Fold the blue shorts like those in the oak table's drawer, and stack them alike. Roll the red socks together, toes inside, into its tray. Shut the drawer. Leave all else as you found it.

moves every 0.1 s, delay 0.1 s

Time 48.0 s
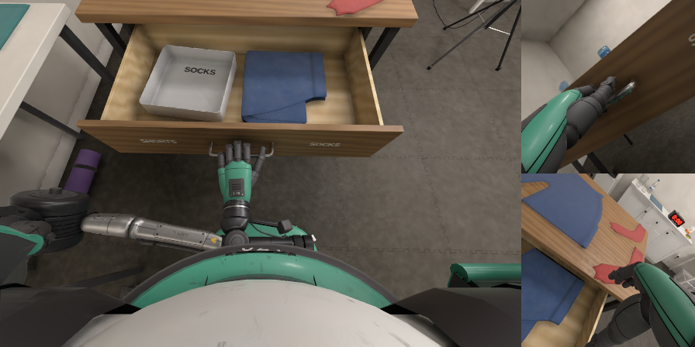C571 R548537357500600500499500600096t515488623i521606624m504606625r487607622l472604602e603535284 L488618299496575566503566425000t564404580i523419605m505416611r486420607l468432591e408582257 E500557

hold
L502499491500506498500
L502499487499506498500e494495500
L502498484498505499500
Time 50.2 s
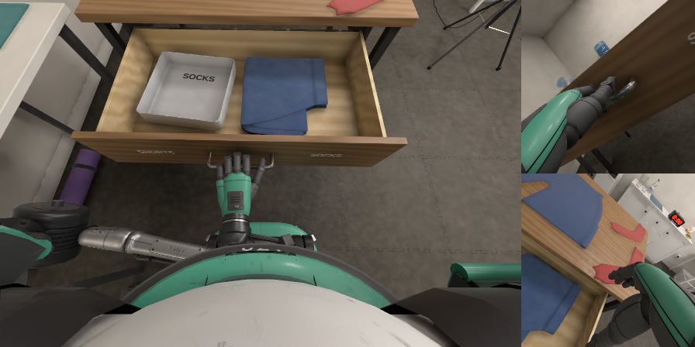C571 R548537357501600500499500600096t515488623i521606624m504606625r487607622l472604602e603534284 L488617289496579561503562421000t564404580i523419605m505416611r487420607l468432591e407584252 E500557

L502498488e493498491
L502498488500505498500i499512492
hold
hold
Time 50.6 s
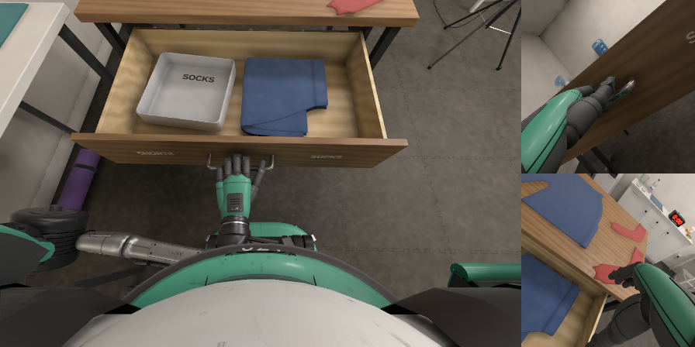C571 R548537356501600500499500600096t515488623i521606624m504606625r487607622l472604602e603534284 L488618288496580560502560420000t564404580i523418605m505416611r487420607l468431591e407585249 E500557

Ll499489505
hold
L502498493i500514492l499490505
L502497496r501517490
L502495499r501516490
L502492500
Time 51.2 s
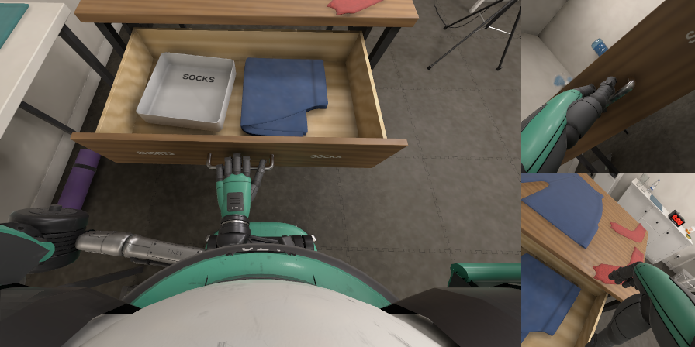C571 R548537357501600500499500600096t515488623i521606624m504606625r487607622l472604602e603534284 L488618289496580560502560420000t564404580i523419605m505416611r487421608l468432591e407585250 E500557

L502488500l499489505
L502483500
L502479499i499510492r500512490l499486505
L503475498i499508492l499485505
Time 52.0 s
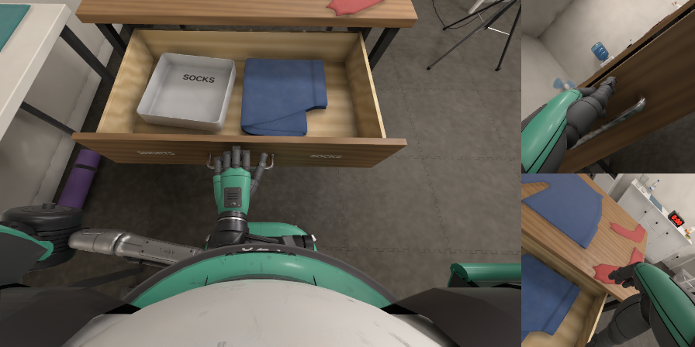C571 R548537357500600500499500600096t515488623i521606624m504606625r487607622l472604602e603535285 L489609290499579561501561421000t564404580i522430598m505416611r487433598l468420595e405583252 E500557

L506499499501506500500r499491505l501510497
L508499498500507500500r500493504e497496506
L510499497500508500500i500498501r500496503
L511499497500510500500i500499500r500498502
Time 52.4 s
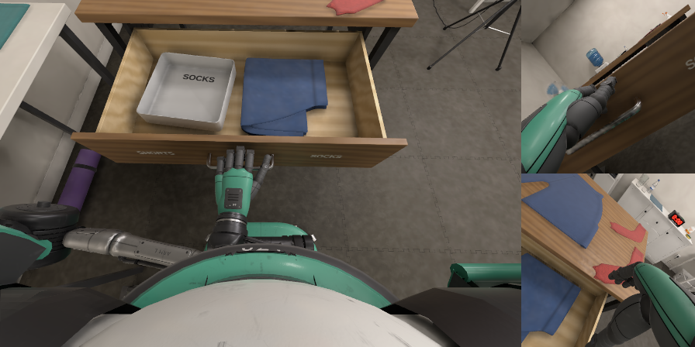C571 R548537357501600500499500600096t515488623i521606624m504606625r487607622l472604602e603535285 L492609289504579561494561421000t564404580i523420605m505416611r487423604l468431591e404582253 E500557

L513499496500511500500l500501500
L514498496500512500500
L516497496500513500500
L517497497500514499500
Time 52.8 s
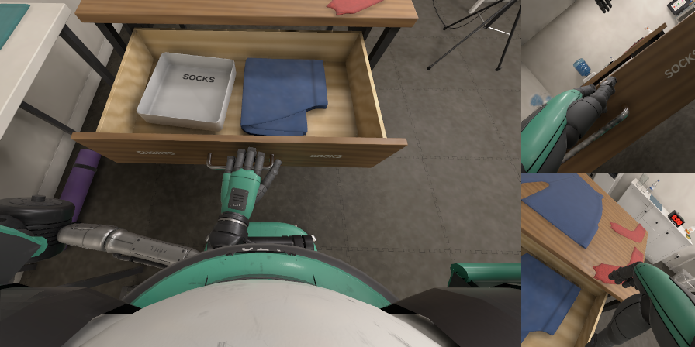C571 R548537357501600500499500600096t515488623i521606624m504606625r487607622l472604602e603535285 L497608287514579560482561423000t564404580i523420605m505416611r487422605l468432591e402580255 E500557

L519496497501515499500
L519496497500515500500e498491512
L520496497500516500500e498490514
L521496497500516499500e499490514
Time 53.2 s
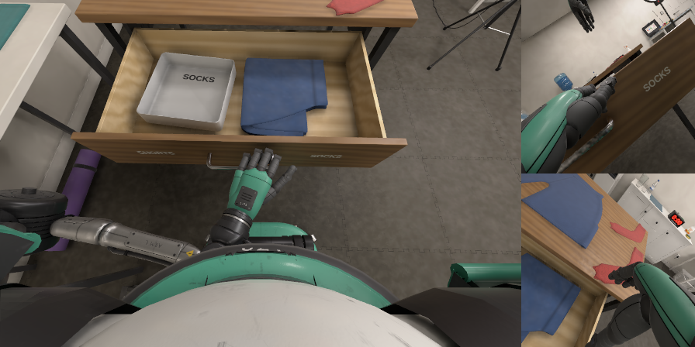C571 R548537357501600500499500600096t515488623i521606624m504606625r487607622l472604602e603535285 L507607286527579555465561429000t564404580i523420605m505416611r487422605l468432591e401577259 E500557

L522495497500516499500
L522493498500516500500
L524491498500516501500
L525489498500516500500
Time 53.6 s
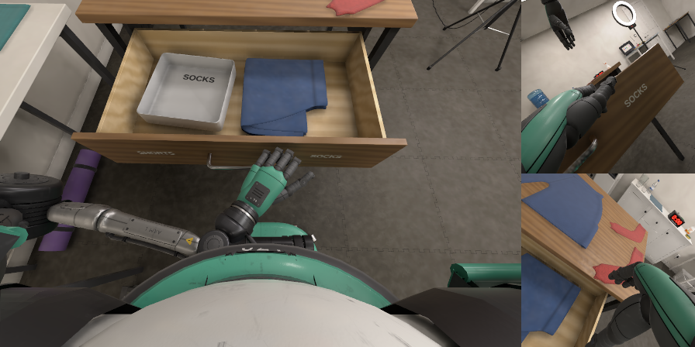C571 R548537357501600500499500600096t515488623i521606624m504606625r487607622l472604602e603535285 L515605285537579549452561437000t564404580i523420605m505416611r487422605l468432591e402573265 E500557

L525486499499516500500
L522484500499516500500e506485523
L519480502500514500500
L516476504500511500500
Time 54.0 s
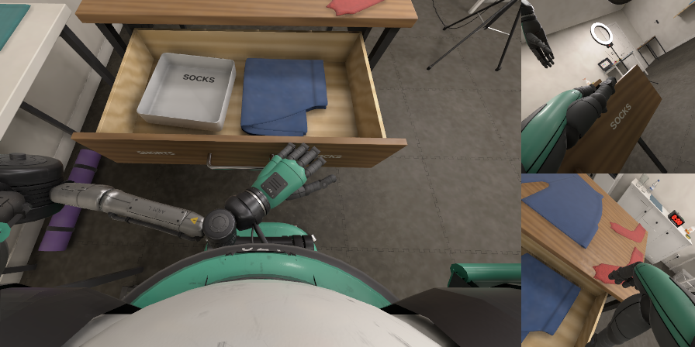C571 R548537357501600500499500600096t515488623i521606624m504606625r487607622l472604602e603535285 L525600285547580539439560449000t564404580i523420605m505416611r487422605l468432591e405568273 E500557

L511469509500507500500
L508464515e505478521
L506470522499500501500
L505479528498499502500
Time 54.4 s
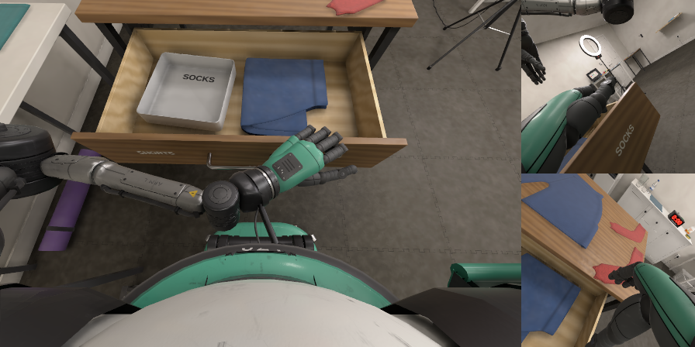C571 R548537357501600500499500600096t515488623i521606624m504606625r487607622l472604602e603535285 L530586291549580534435560454000t564404580i523420605m505416611r487422605l468432591e407560281 E500557

L503487536498498503500
L502489541498498503500e502477513
L500490545498498503500e501475512
L499490545499498502500e500475511
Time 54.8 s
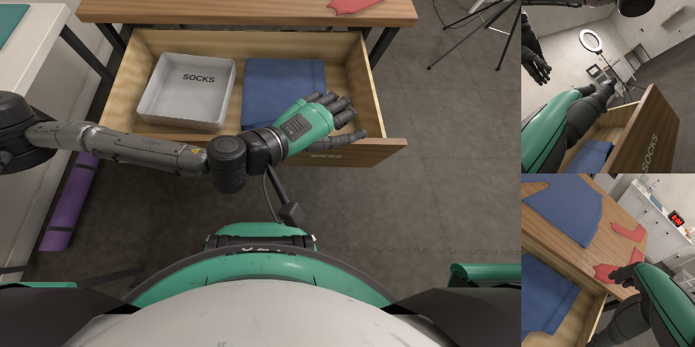C571 R548537357501600500499500600096t515488623i521606624m504606625r487607622l472604602e603535285 L531582304545583533434556451000t564404580i523420605m505416611r487422605l468432591e408551287 E500557

L496490543499498502500
L494488539498498503500
L489485535496497504500
L484483530495495506500
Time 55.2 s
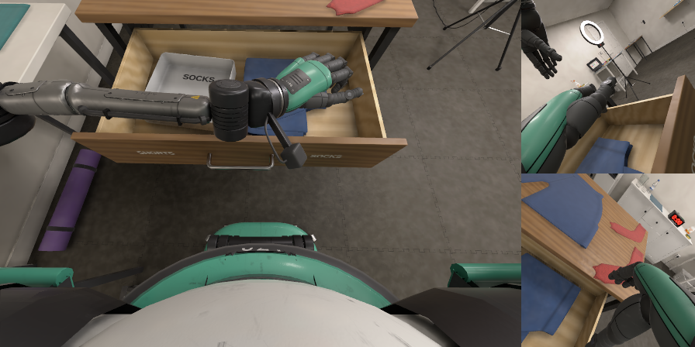C571 R548537357501600500499500600096t515488623i521606624m504606625r487607622l472604602e603535285 L529577321541585532433552447000t564404580i523420605m505416611r487422605l468432591e407541290 E500557

R499499497500498500500 L478481527495494507500
R497500494500496500500 L473480525494494507500e490463498
R496500490500494500500 L469478523494495507500e486463493
R495500487500493500500 L467476520494495507500e485465490
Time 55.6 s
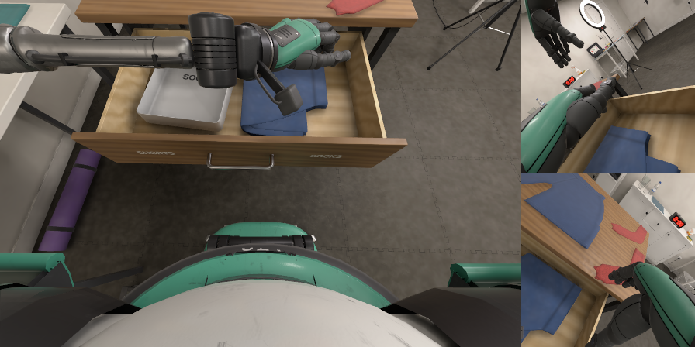C571 R548537355501600500495500600096t515488623i521606624m504606625r487607622l472604602e604535284 L519570332531591528434542438000t564404580i523420605m505416611r487422605l468432591e403527289 E500557

R494499485500492500500 L466475516494495507500e486470488
R493500484500491500500 L466477512494494507500e486474487
R493499484500490500500 L468476509494494507500
R493499483500489500500 L470476506493494506500
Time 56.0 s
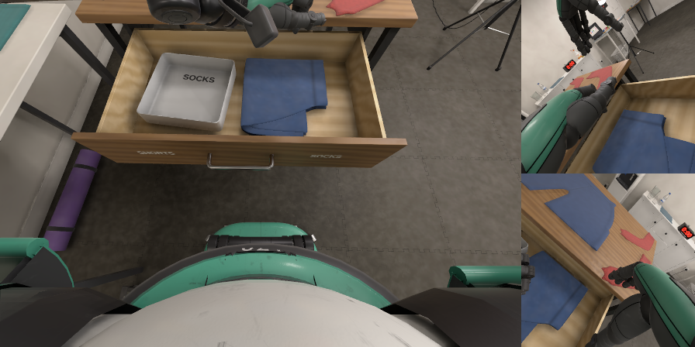C571 R545537349501600501484500599096t515488623i521606624m504606625r487607622l472604602e606536282 L504560338521595522435531430000t564404580i523420605m505416611r487422605l468432591e397517284 E500557

R493499483500490500500 L471476504493494506500
R493499483500490500500 L471476502493494506500
R493500483499490500500 L471477501493494506500
R493499483499490501500 L472477500494494505500
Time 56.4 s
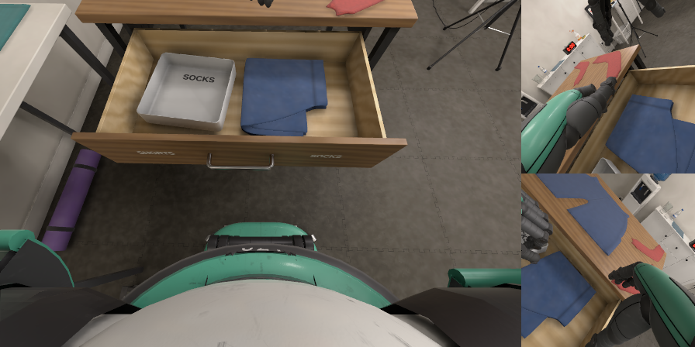C571 R542537342501600501468500595096t515488623i521606624m504606625r487607622l472604602e608537279 L491549339511598513440517422000t564404580i523420605m505416611r487422605l468432591e394511279 E500557

R493499484500490501500 L472479500494494505500
R493500484500490500500e503501496 L474480499494495505500e494489490
R493500484500490500500e503503496 L476482498495495504500
R493499483500490500500 L478484497495495504500
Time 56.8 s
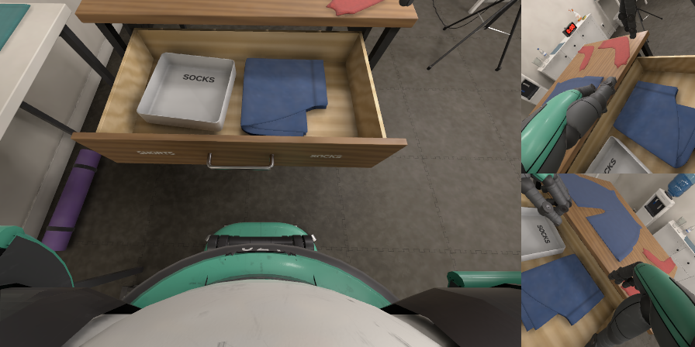C571 R540537336500600501456500590096t515488623i521606624m504606625r487607622l472604602e610538277 L481542339506600506445508417000t564404580i523420605m505416611r487422605l468432591e391508275 E500557

R494499484500490500500 L481486496496496503500
R494499486499491500500 L484487497497497503500
R496500489499493500500 L487490497497498503500
R497500492500495500500 L491492498
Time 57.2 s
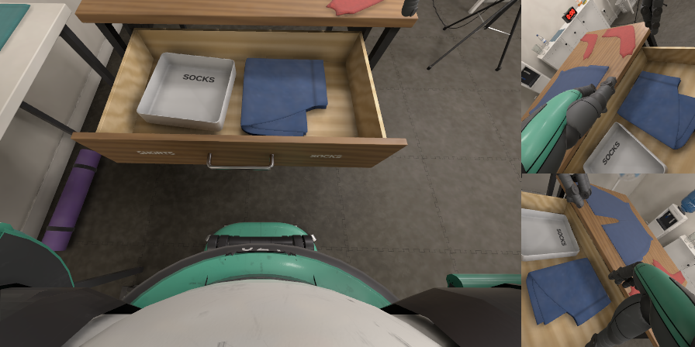C571 R537536329500600500444500583096t515488623i521606624m504606625r487607622l472604602e611538276 L473536337501600501449501414000t564404580i523420605m505416611r487422605l468432591e389506272 E500557

L495496499499499501500
R499499499 L498498499
hold
R500500500
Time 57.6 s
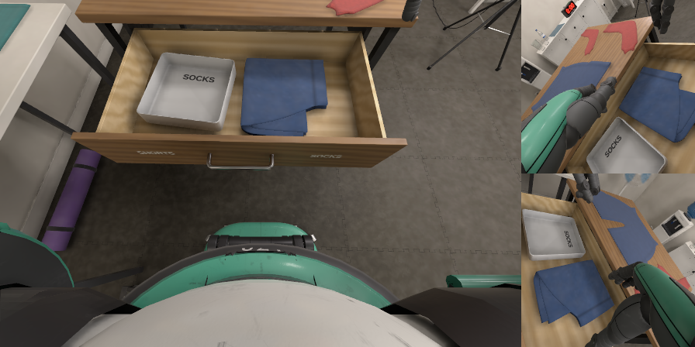C571 R537536328500600501442500582096t515488623i521606624m504606625r487607622l472604602e611538276 L472535336500600500450500413000t564404580i523420605m505416611r487422605l468432591e389506272 E500557

hold
B501499497
B505496487
B510492474
B515488459
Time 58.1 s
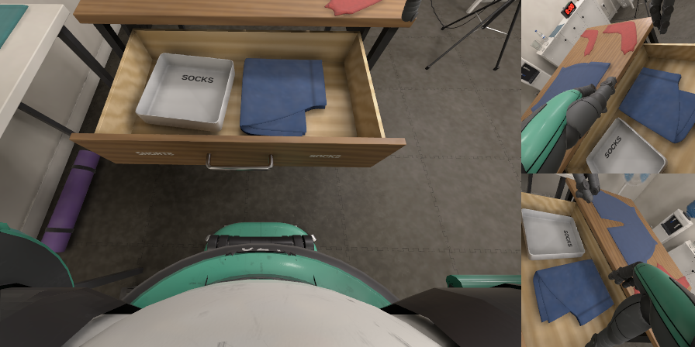C571 R537536328501600501442500582096t515488623i521606624m504606625r487607622l472604602e613538276 L472535337501600500450500413000t564404580i523420605m505416611r487422605l468432591e391506275 E500557

B519483447
B523480436
B525477428
B527476422
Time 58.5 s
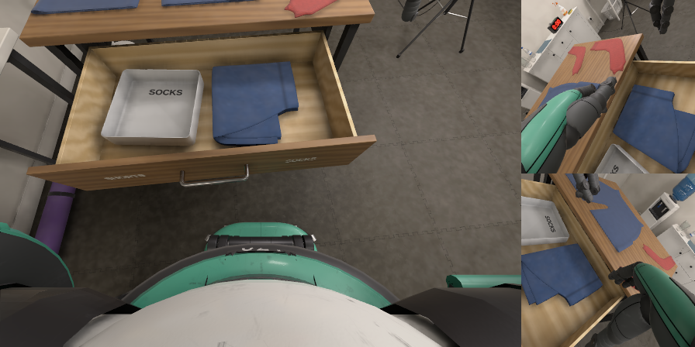C571 R537536328500600501442500582096t515488623i521606624m504606625r487607622l472604602e611538276 L472535336500600500450500413000t564404580i523420605m505416611r487422605l468432591e389506272 E500557

B528474420
B528475421
B526476424
B524478430
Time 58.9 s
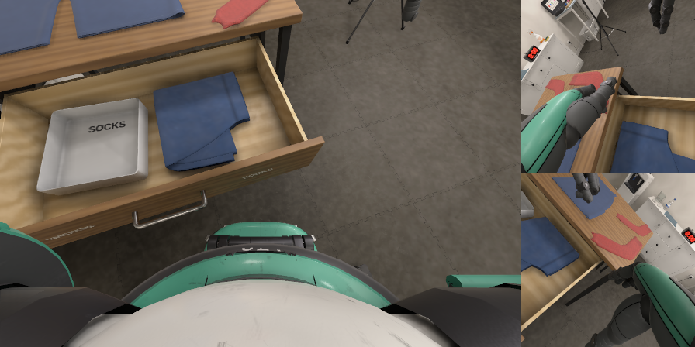C571 R537537328500600500442500582096t515488623i521606624m504606625r487607622l472604602e614538274 L472535336500600500450500413000t564404580i523420605m505416611r487422605l468432591e392506276 E500557

B522480438
B518484449
B514488461
B509493476
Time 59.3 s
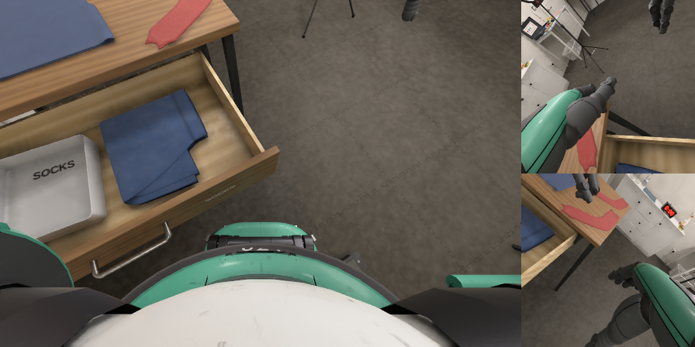C571 R537537328500600500442500582096t515488623i521606624m504606625r487607622l472604602e612538274 L472535336500600500450500413000t564404580i523420605m505416611r487422605l468432591e390506273 E500557

B504497488
B503498489
B508496477
B515492460
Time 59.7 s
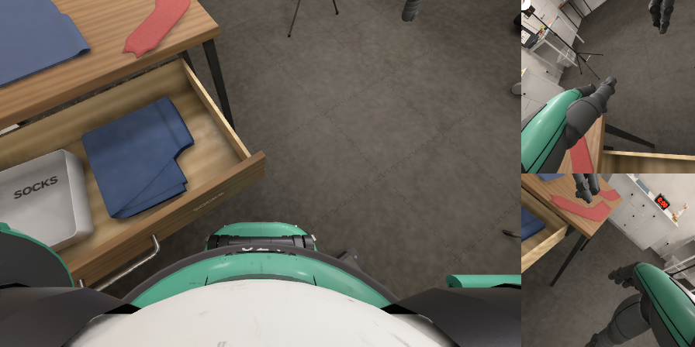C571 R537536328500600501442500582096t515488623i521606624m504606625r487607622l472604602e613538276 L472535337500600500450500413000t564404580i523420605m505416611r487422605l468432591e391506274 E500557

B520488445
B523485434
B525484427
B525483425
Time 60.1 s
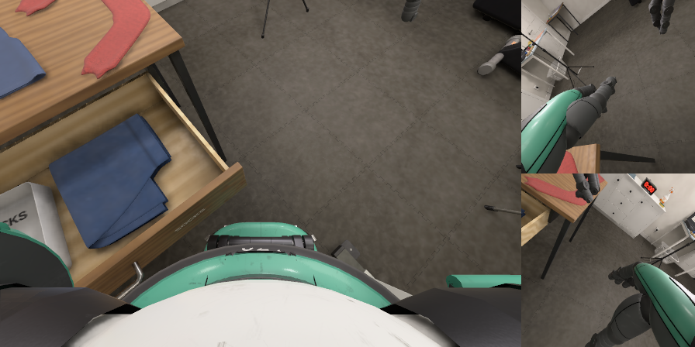C571 R537537328500600500442500582096t515488623i521606624m504606625r487607622l472604602e614538274 L472535336500600500450500413000t564404580i523420605m505416611r487422605l468432591e392506276 E500557

B525484427
B523485433
B520488442
B515491455
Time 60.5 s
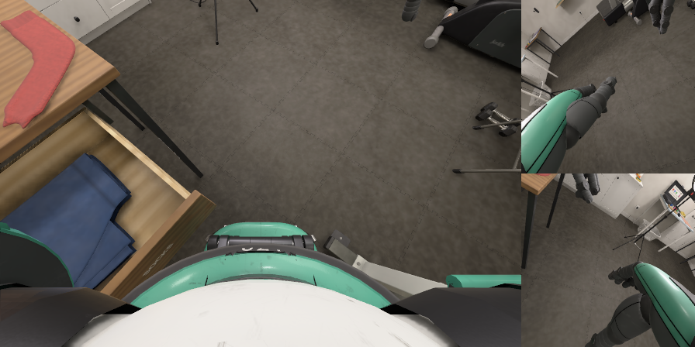C571 R537537328500600500442500582096t515488623i521606624m504606625r487607622l472604602e613538274 L472535336500600500450500413000t564404580i523420605m505416611r487422605l468432591e391506275 E500557

B510495471
hold
hold
hold
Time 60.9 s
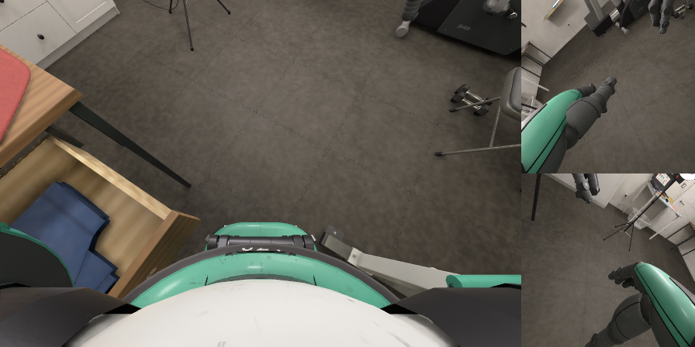C571 R537537328500600500442500582096t515488623i521606624m504606625r487607622l472604602e611538275 L472535336500600500450500413000t564404580i523420605m505416611r487422605l468432591e389506272 E500557

hold
hold
hold
B503496500
